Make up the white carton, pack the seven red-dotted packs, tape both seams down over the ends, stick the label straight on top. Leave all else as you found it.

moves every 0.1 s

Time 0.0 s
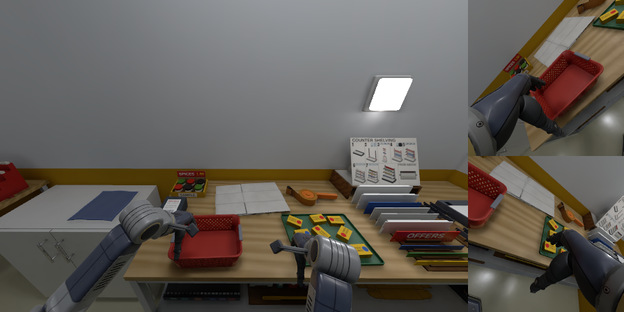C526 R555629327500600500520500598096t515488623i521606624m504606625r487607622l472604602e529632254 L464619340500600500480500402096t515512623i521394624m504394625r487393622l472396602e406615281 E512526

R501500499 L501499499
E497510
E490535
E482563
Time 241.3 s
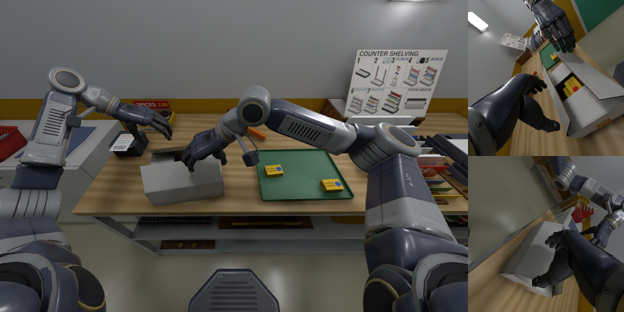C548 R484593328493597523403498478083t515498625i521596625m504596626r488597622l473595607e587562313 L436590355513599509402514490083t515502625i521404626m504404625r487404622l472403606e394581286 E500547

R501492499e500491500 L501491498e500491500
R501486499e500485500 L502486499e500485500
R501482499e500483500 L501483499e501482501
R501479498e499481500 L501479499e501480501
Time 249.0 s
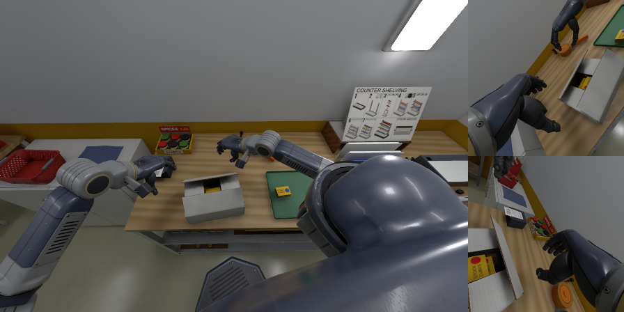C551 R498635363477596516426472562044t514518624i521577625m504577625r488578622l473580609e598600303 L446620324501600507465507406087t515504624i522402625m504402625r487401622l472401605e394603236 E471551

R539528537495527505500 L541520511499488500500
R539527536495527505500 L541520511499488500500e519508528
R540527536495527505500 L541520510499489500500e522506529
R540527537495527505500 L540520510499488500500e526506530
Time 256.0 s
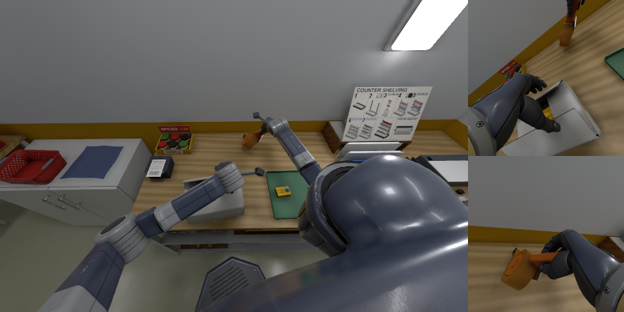C551 R543647418470592527542487590017t515531624i520564624m504562626r487559621l472561609e578614307 L500647339500600500518500402087t515504624i522402625m504402625r487401622l472401605e436607273 E471551

R493483505491500490500t505544476i500482493m501485493r501495498
R492477506489500489500t505544476i500481493m501484493
R492472504490500490500l500499500
R494467502493500492500m501483493e495472527
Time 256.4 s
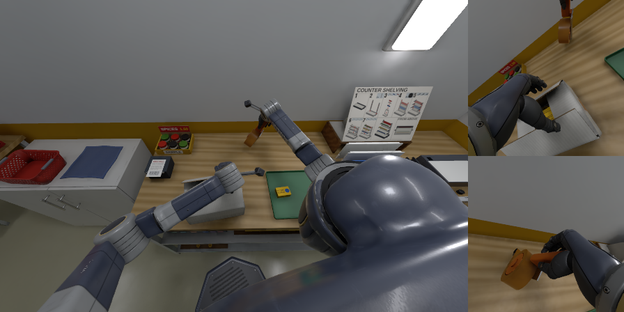C551 R540638420486598512540494592016t516532624i522564624m503562626r488558621l472561609e576604319 L500647338500600500518500402087t515504624i522402625m504402625r487401622l472401605e437607273 E471551

R496465501495500494500e496474523
R497471501496500496500e495479517
R498479500497500497500e495485512
R499488499
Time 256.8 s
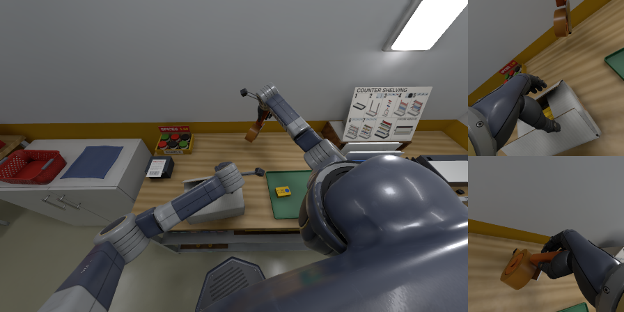C551 R540628421492599507540497592016t516532624i522564624m504562626r488558621l472560609e575595327 L500647338500600500518500402087t515504624i522402625m504402625r487401622l472401605e437607273 E471551

hold
R499497498
hold
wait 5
Rt503543476m501483492r502483491l505486495
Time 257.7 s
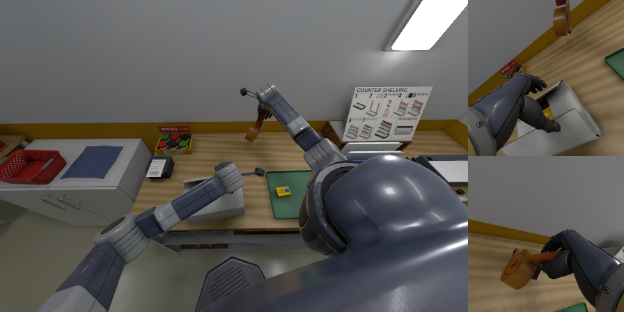C551 R540627421492599507540497592016t517532624i522564624m504562626r488558621l472560609e575594327 L500647338500600500518500402087t515504624i522402625m504402625r487401622l472401605e437607273 E471551

hold
Rr501486493l506486494
Ri498480492r500492496l505488492
Rr500495497l504489492
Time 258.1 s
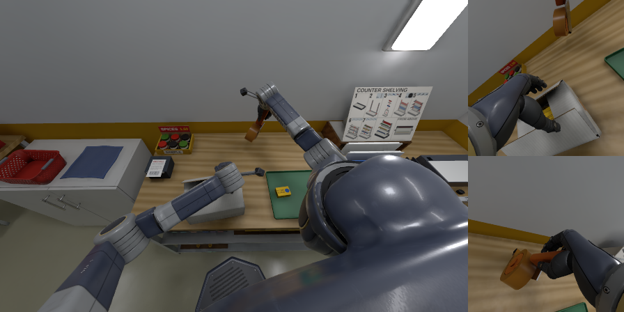C551 R540627421492599507540497592015t517532624i522564624m504562626r488549617l480542601e575594327 L500647338500600500518500402087t515504624i522402625m504402625r487401622l472401605e437607273 E471551

Rt502543476r500500499l503492493
Rt501543476r500501500l502496494
hold
hold
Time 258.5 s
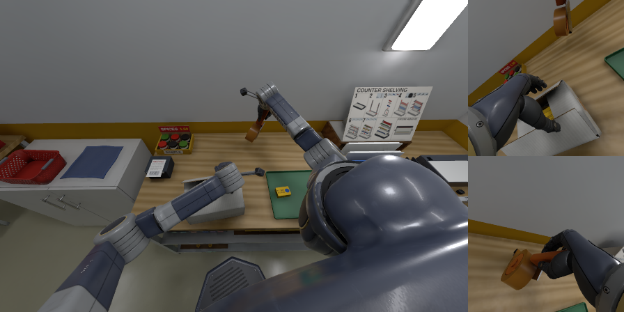C551 R540627421492599507540497592015t516533624i521564624m504562626r488551618l483534592e575594327 L500647338500600500518500402087t515504624i522402625m504402625r487401622l472401605e437607273 E471551

R498485474496507508500
R496472451492515515500
R496467442491518518500e510507489
R496467442491518518500e508506491
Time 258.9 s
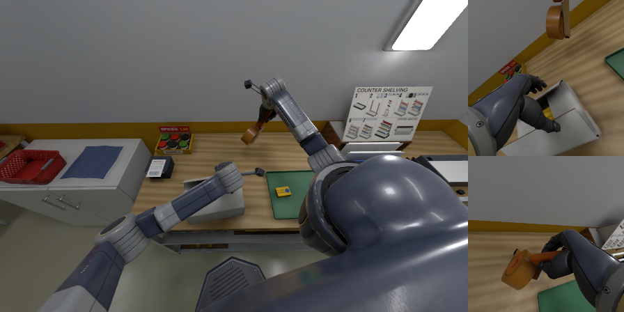C551 R538618405475597501555513583015t516533624i520564624m504563626r488551618l483534592e578598323 L500647338500600500518500402087t515504624i522402625m504402625r487401622l472401605e437607273 E471551

R496468442490518518500e504508492
R495470443489518518500e503507493
R495470444489517519500e511498493
R495471446490517518500e529483491
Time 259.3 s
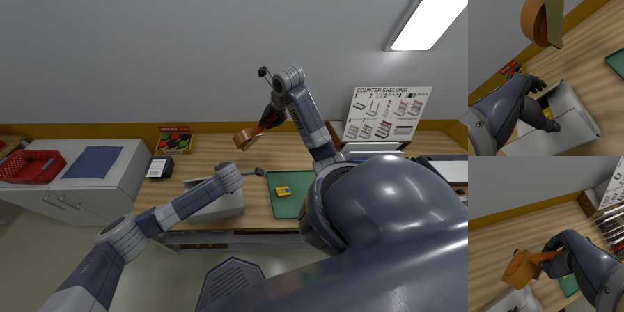C551 R535605380450586499568540562016t516533624i520564624m504563626r488551618l483534592e582600319 L500647339500600500518500402087t515504624i522402625m504402625r487401622l472401605e437607273 E471551

R497476454492514514500e533476491
R499483466493509510500e526480491
R499490482496504506500e514488495
R499496494498501503500
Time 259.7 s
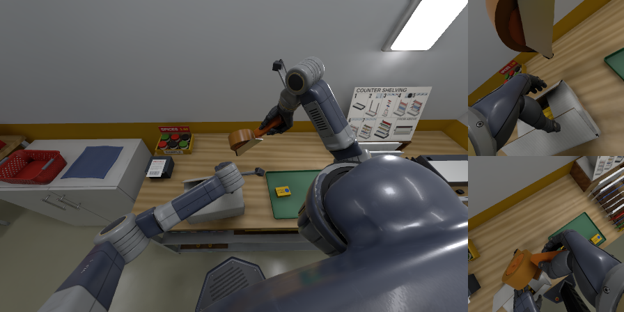C551 R533598367438578500569555547016t516533624i520564624m504563626r488552618l483534592e592592316 L500647339500600500518500402087t515504624i522402625m504402625r487401622l472401605e436607274 E471551

hold
hold
hold
hold
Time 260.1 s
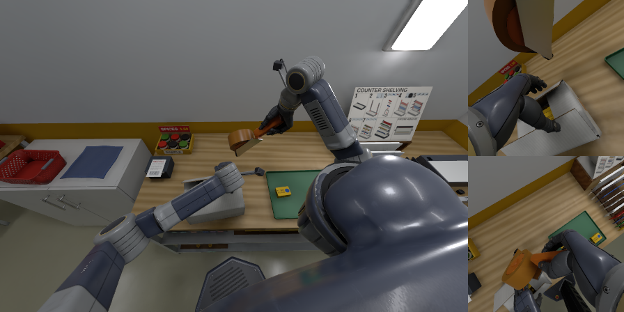C551 R533598366437578499569556547016t516533624i520564624m504563626r488552618l483534592e593592315 L500647339500600500518500402087t515504624i522402625m504402625r487401622l472401605e437607273 E471551

L500498497
L499498496
R499498498
hold
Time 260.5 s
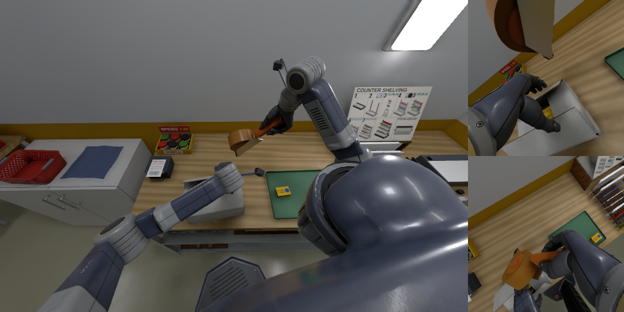C551 R533598366437578499569556547016t516533624i520564624m504563626r488552618l483534592e593592316 L500646338500600500518500402087t515504624i522402625m504402625r487401622l472401605e436607273 E471551

hold
hold
R480502496502500501500e501490505 L500508498t500495500i499506500m500506500r500506500l500504502
R461506493503500501500e500478512 L500517498t500489500i499512500m500512500r500512500l500509504
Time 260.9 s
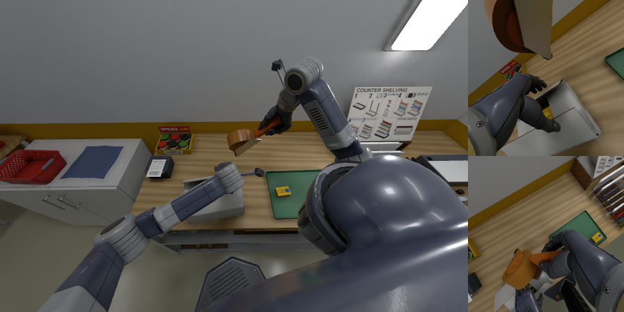C551 R530598366437578500569555547015t516533624i520564624m504563626r488552618l483534592e593590316 L500648338500600500518500402084t515503625i521403626m504404625r487403622l472402606e436608273 E471551

R453508492503500500500e497472518 L499521498500499500500t500489500i500511500m500512500r500512500l500510504
R453508492e493467521 L499521497t500498500i500499500m500499500r500503500l500504501
R454508492502500500500e486468523 L499521498t500498501i500497501m500496500r500499500
R455507493503500500500e477479524 L500522498500499500500t500493500i500504500m500503500r500501500l500501500
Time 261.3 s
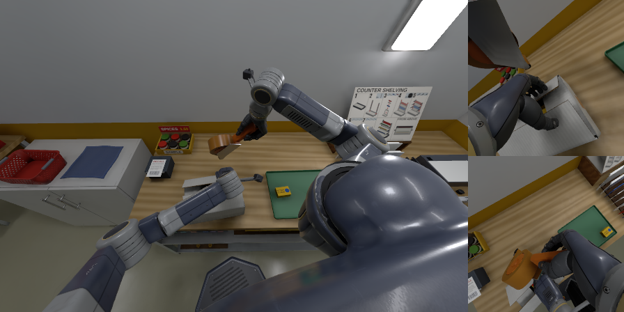C551 R509603364439579503570552549016t516533624i520564624m504563626r488552618l483534592e590577326 L500657338500600500519500402073t515496625i521409626m504409625r487412622l473412610e437610271 E471551

R456507492503500500500e467490524 L501522497r500506500l500503500
R455508491502500500500 L501522497m500505500r500503500l499499499
R455508489501501499500 L500519497t501494500i500504500m500504500l499497499
R456508486500501498500 L500517496t501492499i500505499m500504500
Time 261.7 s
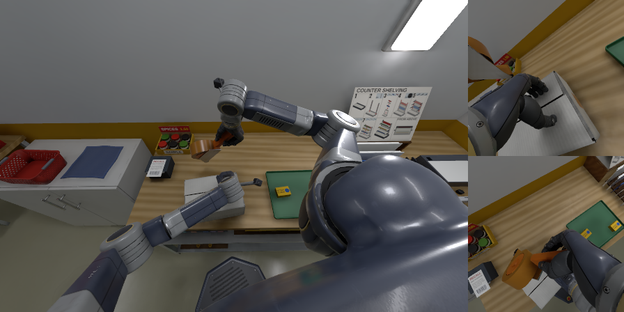C551 R489607361441580506571549550016t516533624i520564624m504563626r488552618l483534592e573574337 L500664339500600500519500402057t514487624i521416626m504415625r487415622l473417611e439612269 E471551

R457508482498501498500e453498515 L500513497t501492499i500506499
R457508479497501498500e451496512 Lt502491499i500506500
R457508477497501497500e449496509 L500507497t502490499i500506500m500502500
R457508476496501497500 L500507497500499500500t502493500i500503500
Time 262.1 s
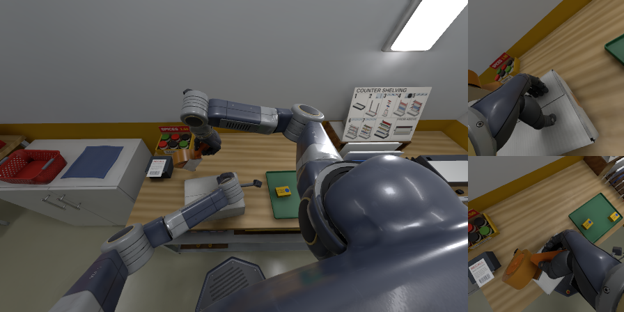C551 R470612352446584503575547547016t516533624i520564624m504563626r488552618l483534592e551573343 L501666339500600500519500402052t514485624i521418625m504418625r487415622l473417611e439613269 E471551

R459508475496501496500 Lt502497500i500502500m500499500
R462510473496501495500 Lt501500500i500501500
R468512470495502494500e452500492 Lt502502501i500500501
R474514466494502493500e454500489 Lt501503501i500499501m500498501
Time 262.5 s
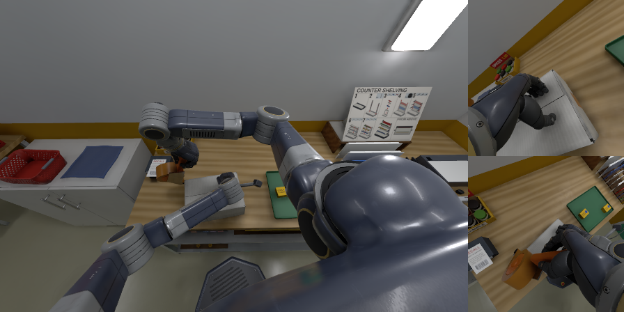C551 R453618340454589498580542542016t516533624i520564624m504563626r488552618l483534592e528574341 L501666339501600501520500402051t514484624i521419625m504418625r487415622l473417611e440613269 E471551

R479516462494502491500e456502486
R483518460494502490500e460495486 L500507497t501504501i500498500
R487514468495501492500e467488488
R492508479497501495500e477490491 Li500497500
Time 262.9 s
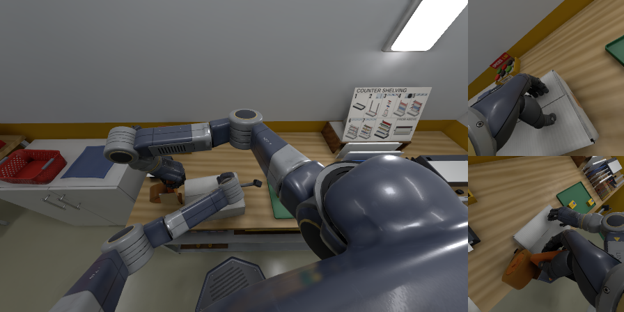C551 R446626324468594492587533536016t516533624i520564624m504563626r488552618l483534592e511572335 L501666339501600501520501402052t514484624i521419626m504417625r487415622l473416611e440613269 E471551

R497503489e489493496 Lt501505500
R501500497499500500500
hold
hold
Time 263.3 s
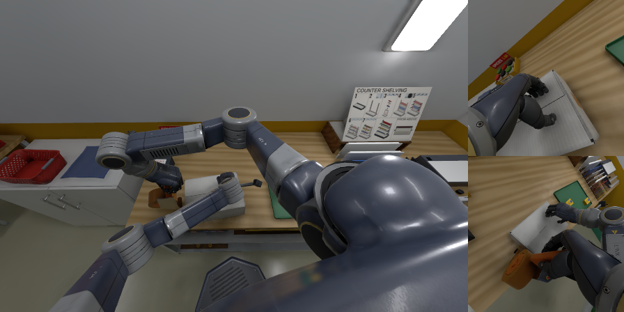C551 R445627321470595490588531535015t516533624i520564624m504563626r488552618l483534592e509570334 L501665339500600501520501402052t514485624i521418626m504417625r487415622l473416611e440613269 E471551

hold
R500498499
R504499500501501497500
R510499501502504491500
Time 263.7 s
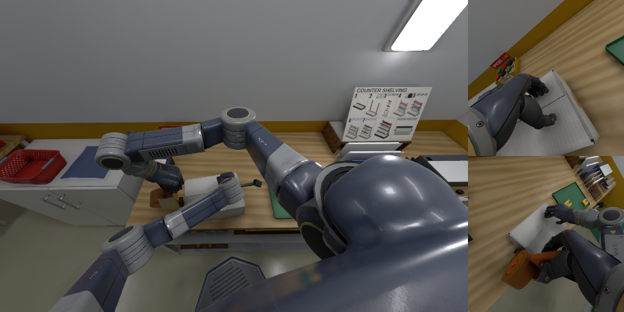C551 R446627321474596492590527534016t516533624i520564624m504563626r488552618l483534592e508570334 L501665339500600501520501402052t514485624i521418626m504417625r487415622l473416611e440613269 E471551

R513500502502505489500
R510500502502504491500
R508499503501502493500e494495497
Re495495498
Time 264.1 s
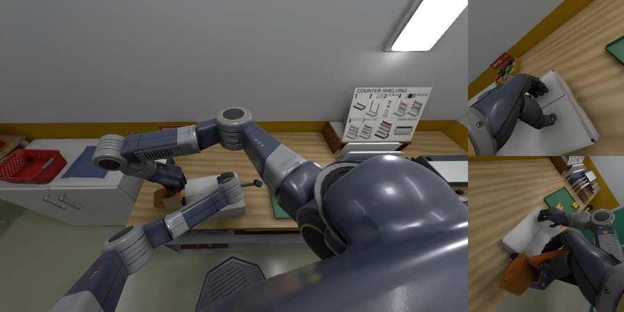C551 R449627322482598494594519530016t515531624i520561624m504561626r488552618l483534592e506569332 L501666339501600501520501402053t515485624i521418626m504417625r487415622l473416611e440613269 E471551

hold
R506499501
hold
R507498501
